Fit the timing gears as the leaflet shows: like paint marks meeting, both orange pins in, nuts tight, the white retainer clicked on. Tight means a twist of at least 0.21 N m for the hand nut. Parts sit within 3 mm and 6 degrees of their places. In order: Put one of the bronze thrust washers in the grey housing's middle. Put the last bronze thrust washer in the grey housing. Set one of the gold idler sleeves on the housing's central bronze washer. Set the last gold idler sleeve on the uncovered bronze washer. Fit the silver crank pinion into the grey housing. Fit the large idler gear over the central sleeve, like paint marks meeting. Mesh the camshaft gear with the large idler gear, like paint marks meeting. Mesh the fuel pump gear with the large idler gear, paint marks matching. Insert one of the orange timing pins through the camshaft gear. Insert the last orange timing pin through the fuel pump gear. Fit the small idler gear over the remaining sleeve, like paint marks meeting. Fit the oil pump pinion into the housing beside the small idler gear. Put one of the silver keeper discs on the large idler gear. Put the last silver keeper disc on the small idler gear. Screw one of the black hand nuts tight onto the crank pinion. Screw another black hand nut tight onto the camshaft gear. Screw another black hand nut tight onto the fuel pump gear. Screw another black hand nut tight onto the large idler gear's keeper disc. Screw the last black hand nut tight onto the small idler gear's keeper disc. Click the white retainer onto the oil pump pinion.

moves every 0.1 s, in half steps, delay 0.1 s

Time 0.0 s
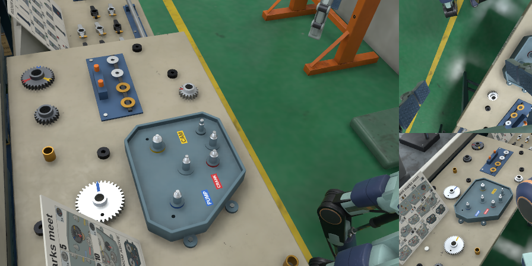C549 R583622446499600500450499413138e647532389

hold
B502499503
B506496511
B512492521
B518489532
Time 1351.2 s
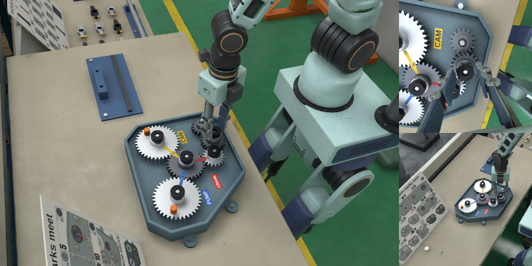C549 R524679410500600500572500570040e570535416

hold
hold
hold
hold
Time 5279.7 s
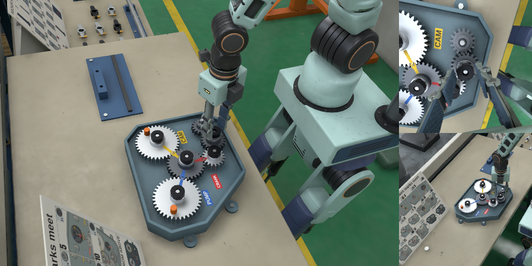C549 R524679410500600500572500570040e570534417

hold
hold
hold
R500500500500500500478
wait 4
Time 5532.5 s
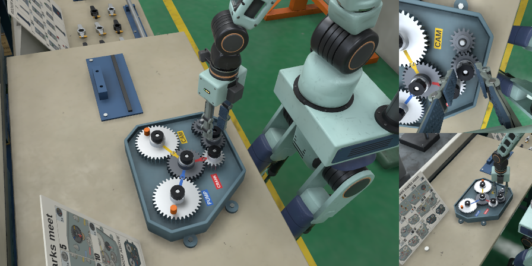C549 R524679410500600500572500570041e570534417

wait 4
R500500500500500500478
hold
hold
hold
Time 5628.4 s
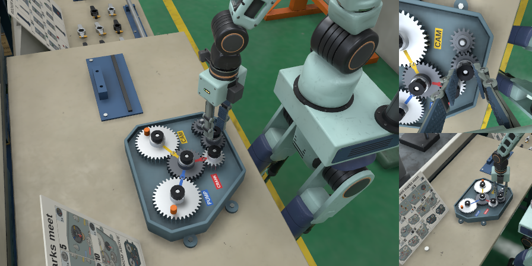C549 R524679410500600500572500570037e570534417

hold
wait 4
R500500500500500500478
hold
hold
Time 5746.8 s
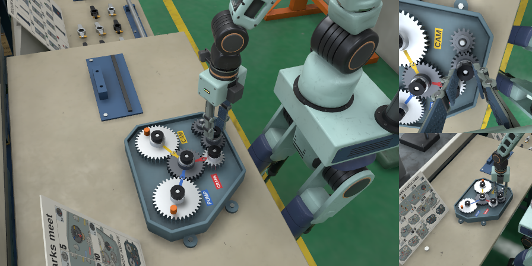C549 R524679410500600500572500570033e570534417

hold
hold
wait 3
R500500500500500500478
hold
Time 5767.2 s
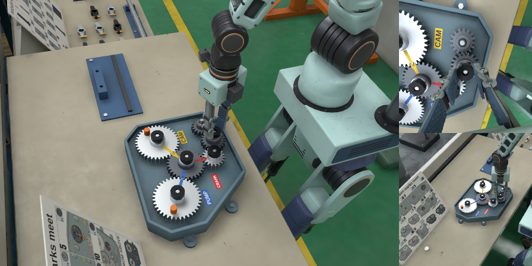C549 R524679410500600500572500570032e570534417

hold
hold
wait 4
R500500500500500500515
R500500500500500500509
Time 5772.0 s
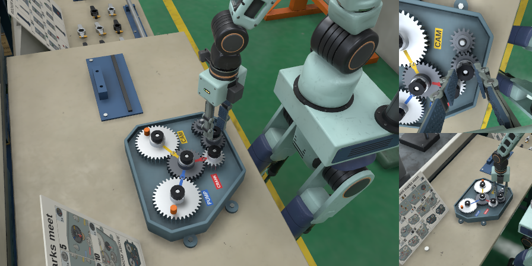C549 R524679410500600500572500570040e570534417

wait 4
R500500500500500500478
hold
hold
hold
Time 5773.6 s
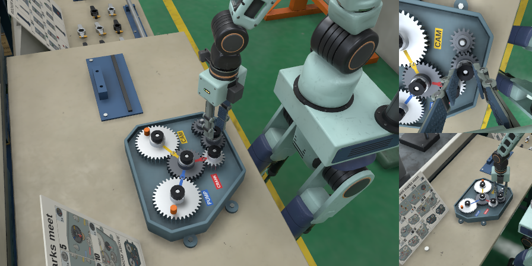C549 R524679410500600500572500570031e570534417

R500500500500500500509
hold
hold
hold
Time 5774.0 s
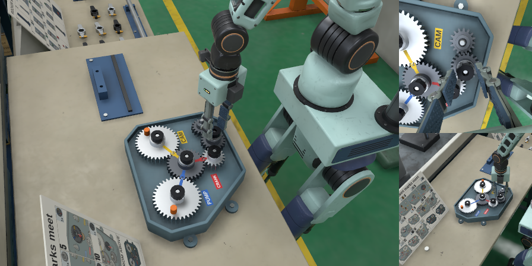C549 R524679410500600500572500570041e570534417

hold
hold
hold
R500500500500500500478
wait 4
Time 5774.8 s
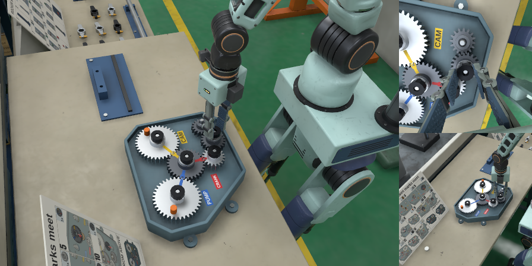C549 R524679410500600500572500570032e570534417

hold
hold
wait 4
R500500500500500500515
R500500500500500500509
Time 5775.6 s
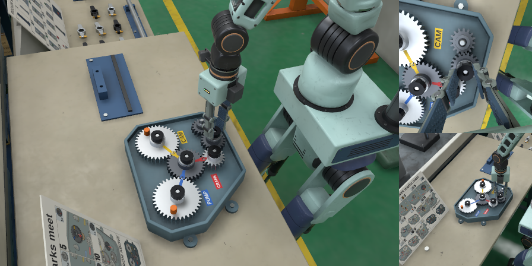C549 R524679410500600500572500570031e570534417

hold
hold
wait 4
R500500500500500500478
hold
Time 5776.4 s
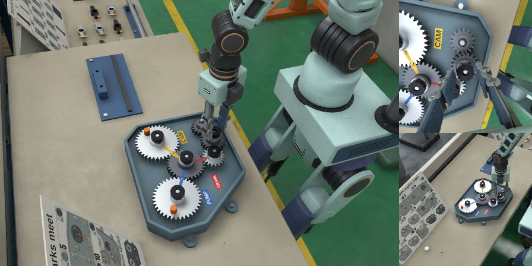C549 R524679410500600500572500570040e570534417

hold
hold
hold
hold
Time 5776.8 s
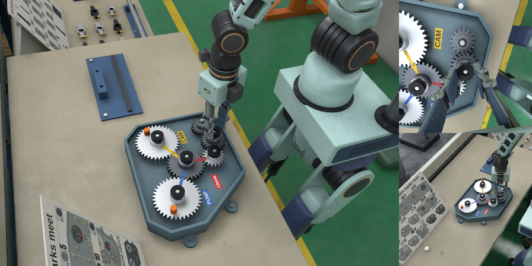C549 R524679410500600500572500570032e570534417

hold
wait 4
R500500500500500500515
R500500500500500500509
hold
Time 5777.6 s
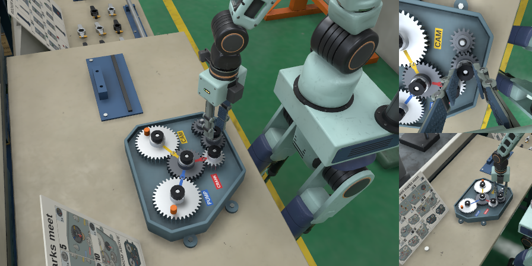C549 R524679410500600500572500570032e570534417

hold
hold
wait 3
R500500500500500500478
hold
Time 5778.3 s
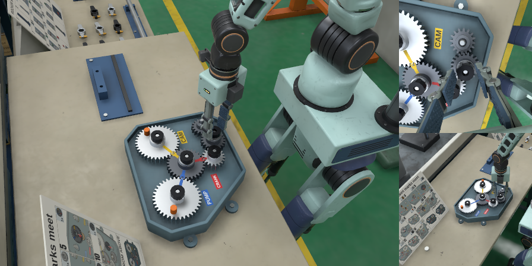C549 R524679410500600500572500570040e570534417

hold
hold
hold
hold
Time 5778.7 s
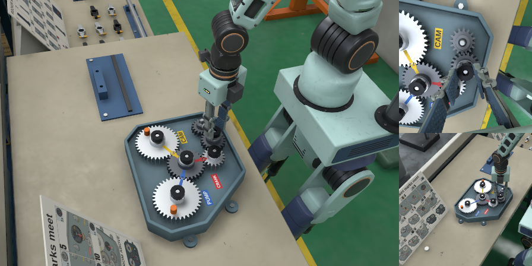C549 R524679410500600500572500570031e570534417

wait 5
R500500500500500500515
R500500500500500500509
hold
hold
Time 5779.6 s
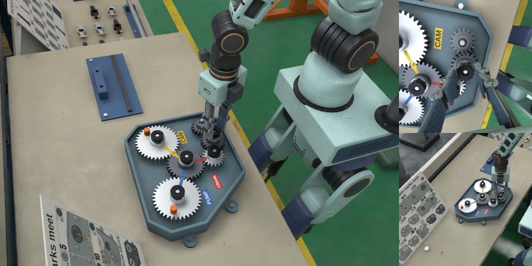C549 R524679410500600500572500570040e570534417

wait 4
R500500500500500500478
hold
hold
hold
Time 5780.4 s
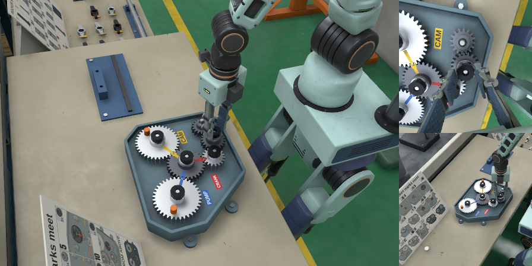C549 R524679410500600500572500570033e570534417

hold
hold
hold
hold
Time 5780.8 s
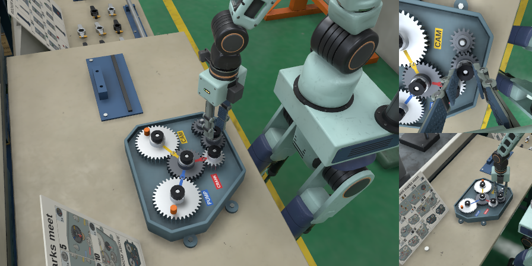C549 R524679410500600500572500570031e570534417

hold
hold
hold
R500500500500500500514
R500500500500500500509
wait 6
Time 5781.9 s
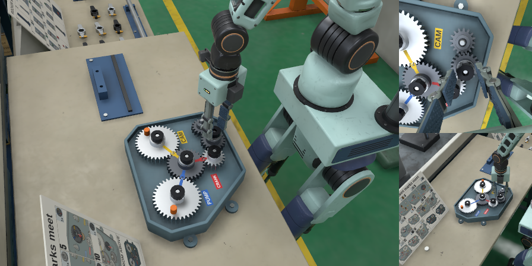C549 R524679410500600500572500570041e570534417

hold
hold
hold
hold
R500500500500500500478
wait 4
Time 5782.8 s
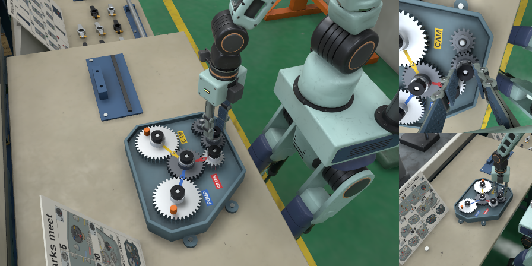C549 R524679410500600500572500570032e570534417

hold
hold
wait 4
R500500500500500500515
R500500500500500500509
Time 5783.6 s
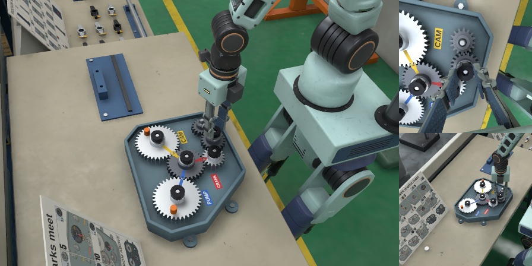C549 R524679410500600500572500570031e570534417

hold
hold
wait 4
R500500500500500500478
hold
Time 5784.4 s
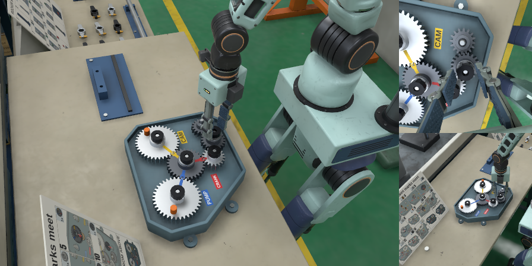C549 R524679410500600500572500570041e570534417

hold
hold
hold
hold
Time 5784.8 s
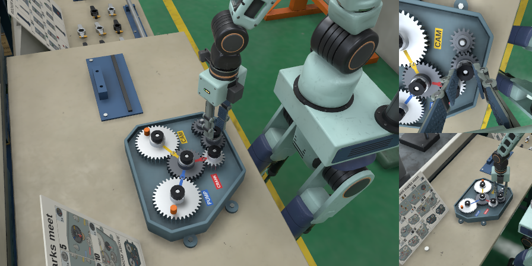C549 R524679410500600500572500570032e570534417

hold
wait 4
R500500500500500500514
R500500500500500500509
hold
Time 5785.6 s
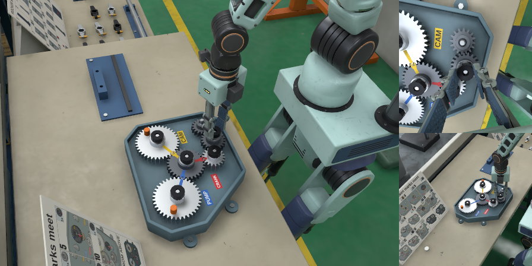C549 R524679410500600500572500570034e570534417

hold
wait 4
R500500500500500500478
hold
hold
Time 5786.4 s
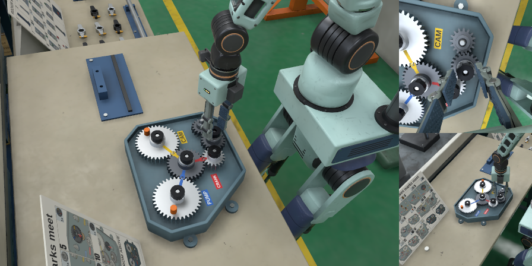C549 R524679410500600500572500570039e570534417

hold
hold
hold
hold
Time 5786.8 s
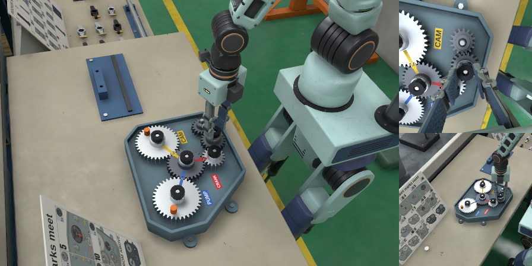C549 R524679410500600500572500570031e570534417

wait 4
R500500500500500500515
R500500500500500500509
hold
hold
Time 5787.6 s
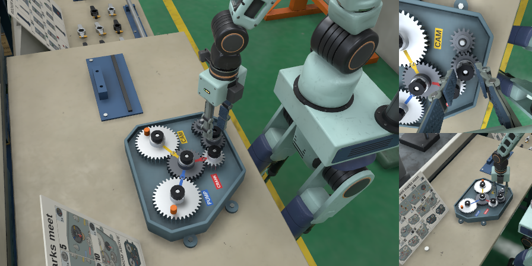C549 R524679410500600500572500570041e570534417

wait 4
R500500500500500500478
hold
hold
hold
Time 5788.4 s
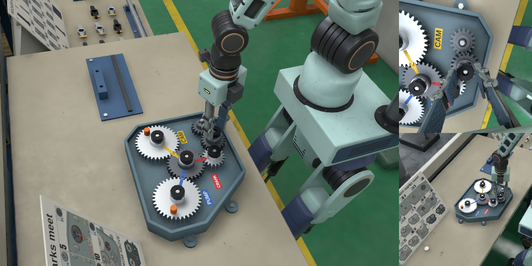C549 R524679410500600500572500570032e570534417

hold
hold
hold
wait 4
R500500500500500500515
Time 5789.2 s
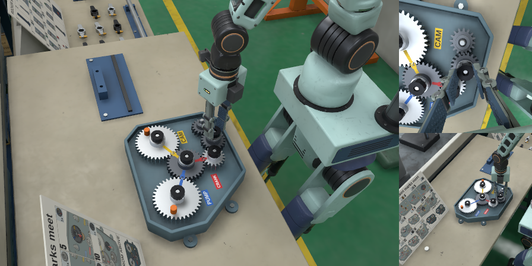C549 R524679410500600500572500570031e570534417

R500500500500500500509
hold
hold
hold
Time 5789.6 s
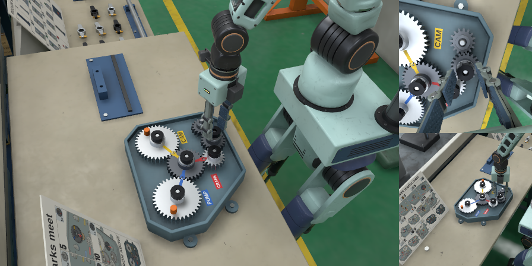C549 R524679410500600500572500570041e570534417

hold
hold
hold
R500500500500500500478
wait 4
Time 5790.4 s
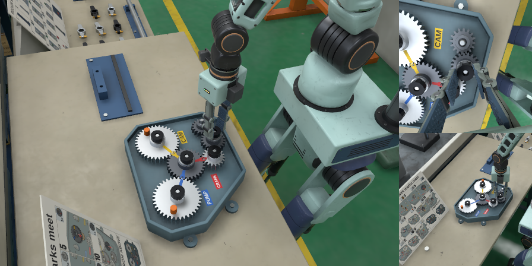C549 R524679410500600500572500570032e570534417

hold
hold
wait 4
R500500500500500500515
R500500500500500500509
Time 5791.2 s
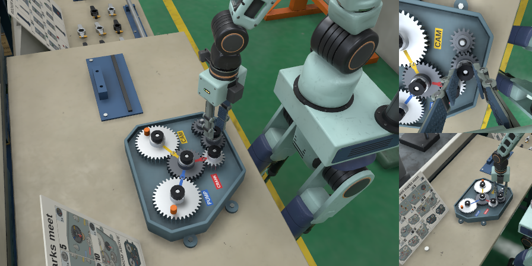C549 R524679410500600500572500570031e570534417

hold
hold
hold
hold
hold
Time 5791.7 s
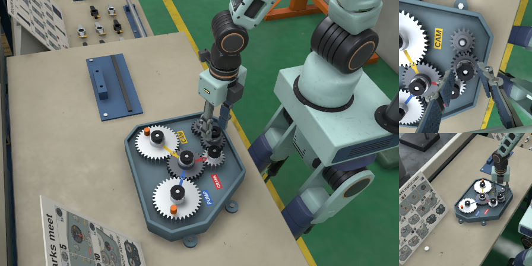C549 R524679410500600500572500570047e570534417

R500500500500500500504
hold
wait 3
R500500500500500500478
hold
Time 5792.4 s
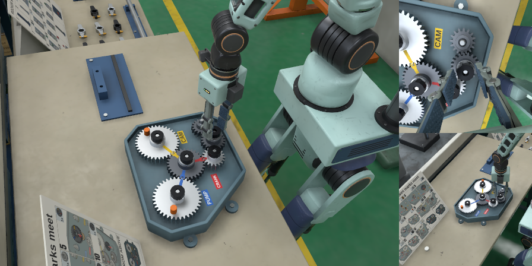C549 R524679410500600500572500570040e570534417

hold
hold
hold
hold
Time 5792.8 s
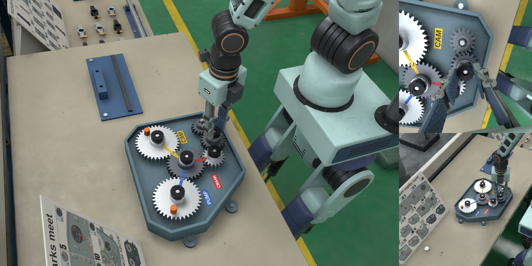C549 R524679410500600500572500570032e570534417

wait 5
R500500500500500500514
R500500500500500500509
hold
hold
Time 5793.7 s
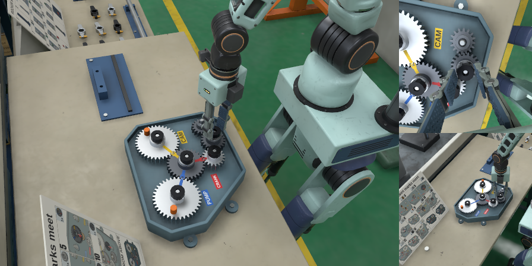C549 R524679410500600500572500570042e570534417

hold
hold
hold
hold
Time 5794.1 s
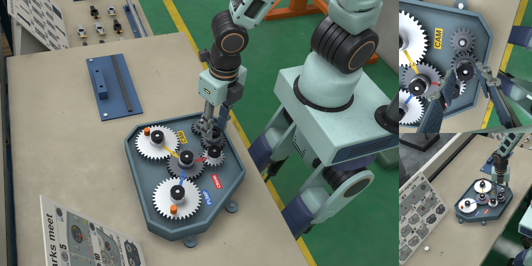C549 R524679410500600500572500570040e570534417

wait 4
R500500500500500500478
hold
hold
hold
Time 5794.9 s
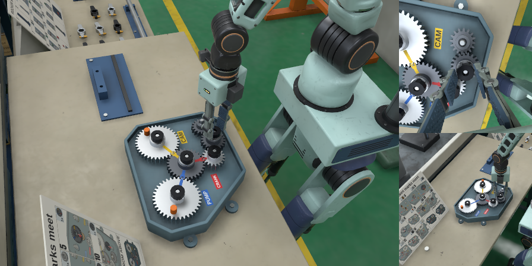C549 R524679410500600500572500570032e570534417

hold
hold
hold
hold
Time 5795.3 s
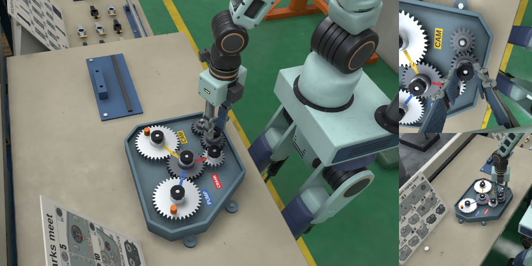C549 R524679410500600500572500570031e570534417

hold
hold
hold
R500500500500500500515
R500500500500500500509
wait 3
